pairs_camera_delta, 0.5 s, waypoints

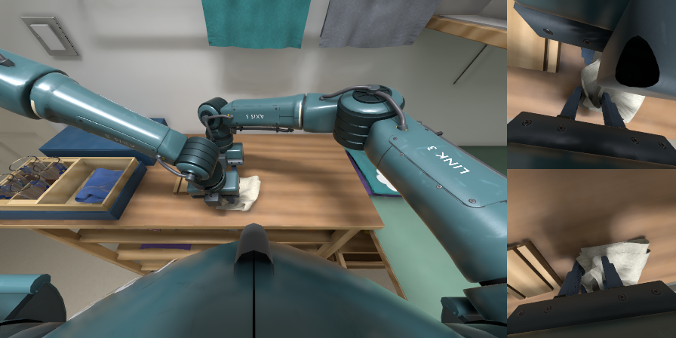R -78 38 519, 6 81 58, 100 -4 -5, 37. L -84 86 476, 6 50 87, 100 -4 -4, 37. Base. Head 0 48. Camera 426, 0 -67 -74

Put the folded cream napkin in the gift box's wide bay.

R: position x=+6 y=+3 z=+3 rotation rx=+0.0 ry=+1.0 rz=-0.9 grip=-10 | L: position x=+8 y=+2 z=+2 rotation rx=+0.0 ry=+1.1 rz=-1.0 grip=-11 | base forward=+0 left=+0 turn_left=+0.0
